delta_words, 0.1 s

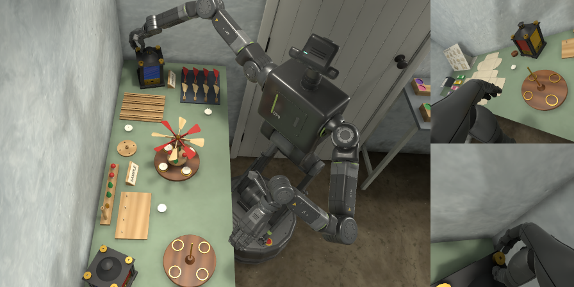R -256 1343 1507, 0 100 0, -78 0 62, 28, tips 13 25 124, 24 67 125, 6 69 125, -10 40 61, -21 40 54. L 225 1235 513, 0 100 0, 74 0 67, 96, tips 15 12 123, 21 -106 124, 4 -106 125, -13 -107 122, -28 -104 102. Base. Camera 1521, 8 81 57, 99 -10 0

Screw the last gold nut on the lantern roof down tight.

R right 1 down 1 away 2 ccw 15 open 1t501500500i500500500m500500500r500499504l500500502 L left 1 tipaway 0 B500500500
